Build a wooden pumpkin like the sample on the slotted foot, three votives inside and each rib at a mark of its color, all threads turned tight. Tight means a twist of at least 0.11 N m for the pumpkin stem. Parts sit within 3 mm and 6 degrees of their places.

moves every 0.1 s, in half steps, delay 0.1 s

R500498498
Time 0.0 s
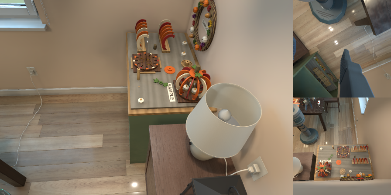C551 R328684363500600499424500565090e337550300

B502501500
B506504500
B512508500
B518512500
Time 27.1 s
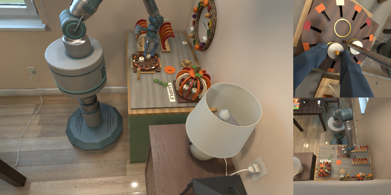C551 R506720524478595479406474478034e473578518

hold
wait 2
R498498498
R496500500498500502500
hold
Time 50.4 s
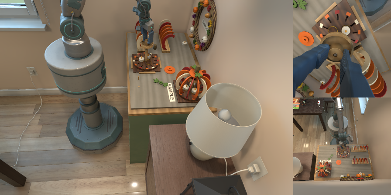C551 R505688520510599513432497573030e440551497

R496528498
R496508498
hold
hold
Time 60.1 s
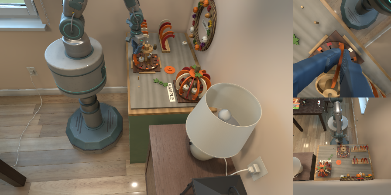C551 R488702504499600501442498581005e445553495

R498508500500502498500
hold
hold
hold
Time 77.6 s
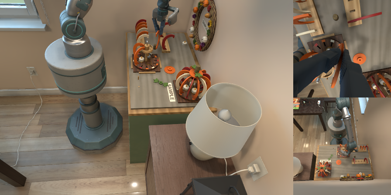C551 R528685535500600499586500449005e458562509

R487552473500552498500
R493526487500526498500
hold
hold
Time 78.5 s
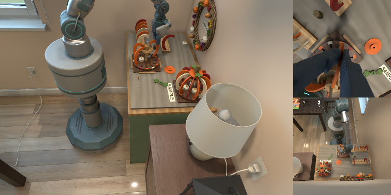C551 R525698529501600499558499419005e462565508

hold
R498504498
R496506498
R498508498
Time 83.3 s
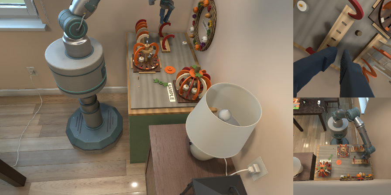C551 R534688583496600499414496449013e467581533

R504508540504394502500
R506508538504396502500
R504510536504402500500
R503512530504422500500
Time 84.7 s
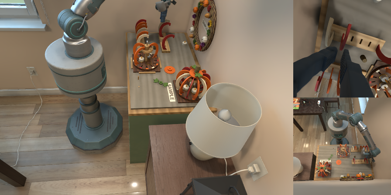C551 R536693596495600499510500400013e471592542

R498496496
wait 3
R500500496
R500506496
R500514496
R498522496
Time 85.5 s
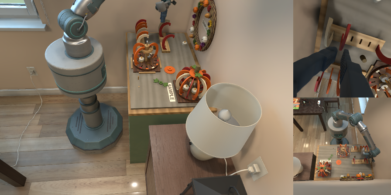C551 R537694596495600499510500400013e471592542

R498530496
R498534498
R498528498
R498520498
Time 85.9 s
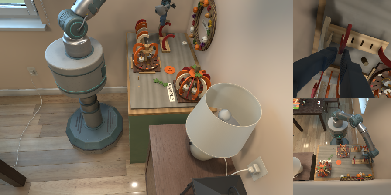C551 R537700596495600499510500400013e473595543

R498512498
R498504498
R498498500
R498496500500500500487
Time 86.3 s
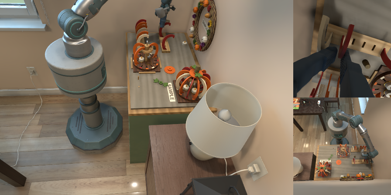C551 R537704596495600499510500400013e473596543

hold
hold
hold
hold
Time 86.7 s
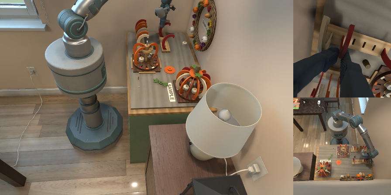C551 R537704596495600499510499400005e473597543

hold
hold
hold
R498466498
R495434494502502498500
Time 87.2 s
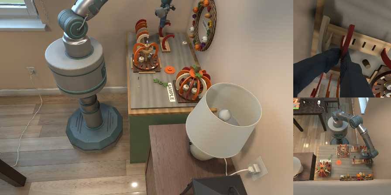C551 R537704596495600499510499400005e473597543

R484414480502508498500
R470412459500518500500
R456412438498528500500
R444416423498536500500
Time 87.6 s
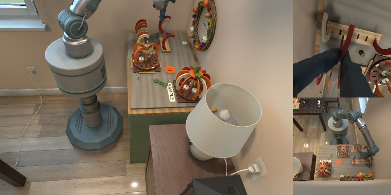C551 R533686591497600500500500400005e468585538

R437424414498542500500
R434430408498544500500
R432438404498546500500
R430446403498546500500
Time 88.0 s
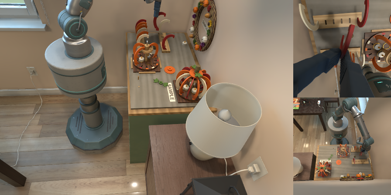C551 R520671572498600501470500405005e454565525

R426458401498548500500
R425472397498550500500
R425498397498550502500
R430526401498548502500
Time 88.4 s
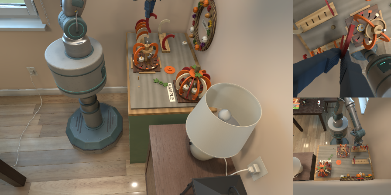C551 R504664551499600501438500422005e437552509

R444564419498538500500
R460594442498528500500
R477610468498516500500
R488610485500508500500
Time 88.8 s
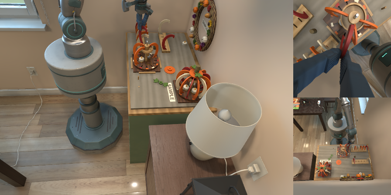C551 R494679536499600500420499440005e432549503

R493590495
R496562498
R496530498
hold
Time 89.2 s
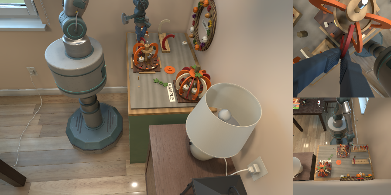C551 R493697535499600500419499442005e444555509

hold
hold
hold
hold
R500498500
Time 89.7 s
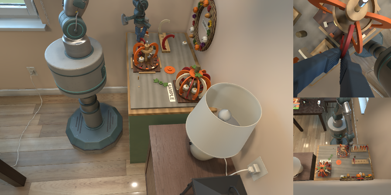C551 R493697535499600500419499442005e445555510

hold
hold
hold
R500500496498500500500
R500502496498502500500
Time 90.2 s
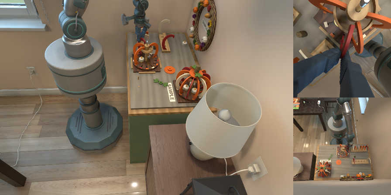C551 R493698535499600500419499442005e445555510

R498504496
R498506496
R498506496
R498508498
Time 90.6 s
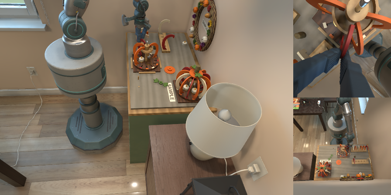C551 R493699535499600499418499443005e446556510

R498508498
R498508498
R498508498
R498508498
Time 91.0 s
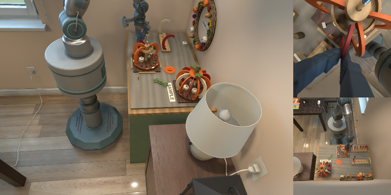C551 R493701535499600499418499443005e448557511

R498506498
hold
hold
R498498498
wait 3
R498498498500500500510
R498498498500500500507
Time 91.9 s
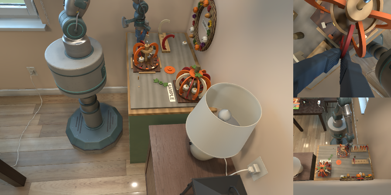C551 R493702535499600499418499443005e449558511

hold
hold
hold
R496498496
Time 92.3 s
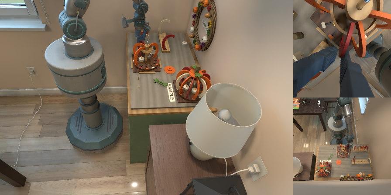C551 R493702535499600499418499443013e449558512

R496486496
R496460496
R498436498
R498422498
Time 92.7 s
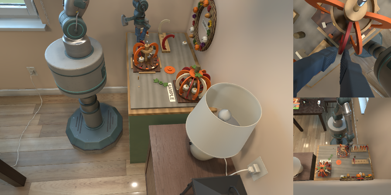C551 R493697534499600499418499443013e446556510

R504426500500506500500
R517446504498522500500
R534470515498542502500
R555490525500568502500
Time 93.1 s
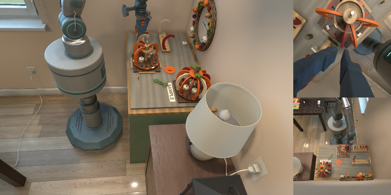C551 R495684535499600499412498452013e437551505

R569500531500588500500
R574506533498596500500
R574508535498598500500
R576510535498598500500
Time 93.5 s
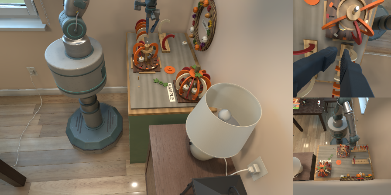C551 R510684542497600498401497515013e447556510

R576512535498598498500
R576514533498600498500
R574516533498598498500
R571520531498592498500
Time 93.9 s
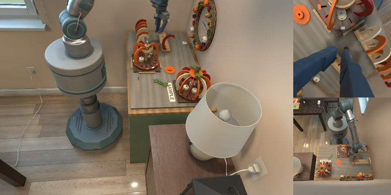C551 R527688550495600498437498578013e460566516

R563522528498580498500
R546522519500562498500
R527516511500540496500
R510506503
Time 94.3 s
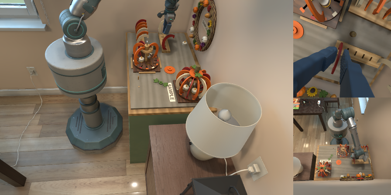C551 R540693556494600499486500599013e470577521

R502500500500504498500
hold
hold
R498512498502498500500
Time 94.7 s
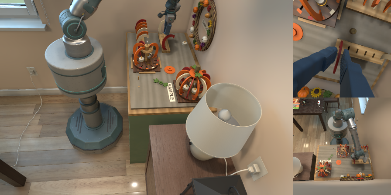C551 R541694556495600499491501600013e472578521

R496526498
R496536498
R498536500
R498530498
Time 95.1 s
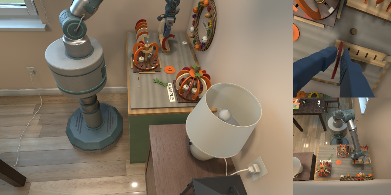C551 R540700557495600499490500600013e473580522

R498520498
R498510496
R498504496
R499500494
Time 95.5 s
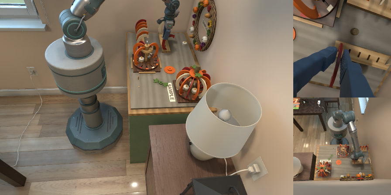C551 R540704557495600499490500600013e475583523

R499498494502500500487
hold
R498496498
hold
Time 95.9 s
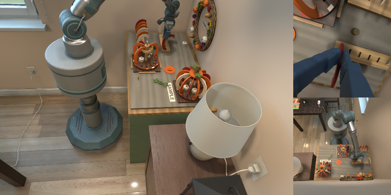C551 R541704556495600500490499599005e475583523

hold
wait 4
R496496496
hold
hold
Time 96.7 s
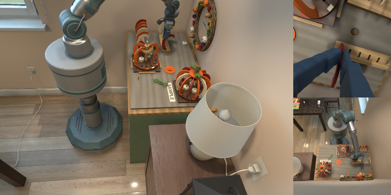C551 R540704556495600500490499600005e475582522

hold
R498468498
R496436496498498500500
R488406483500492500500
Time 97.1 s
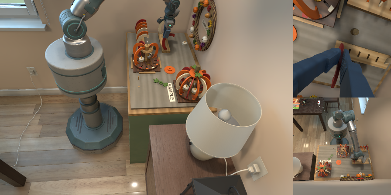C551 R540700556495600500490499599005e474581522

R477394468500486500500
R465394451502478500500
R456404438500470500500
R449414429500464500500
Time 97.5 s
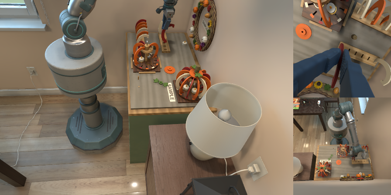C551 R535679548496600500477499597005e464569516

R444420423500462500500
R439428418500460500500
R437434414500458500500
R435442412500456500500
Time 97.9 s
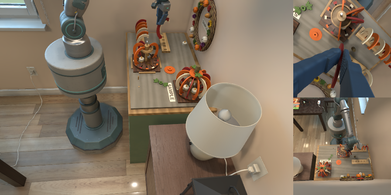C551 R523663532498600501450498587005e448556504

R434448408500456502500
R432458406498454502500
R430470405498454500500
R430492405500454498500
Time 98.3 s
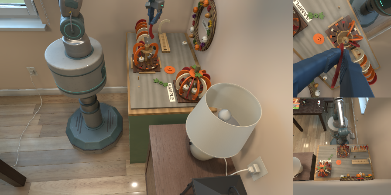C551 R509653513498600501424498565005e430547494

R435518410500456500500
R453558436498468500500
R476592466498482500500
R491614487
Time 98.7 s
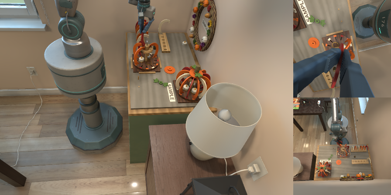C551 R498661497499600501410498543005e418545489

R496618496
R496612500
R496602500500500498500
R496582500
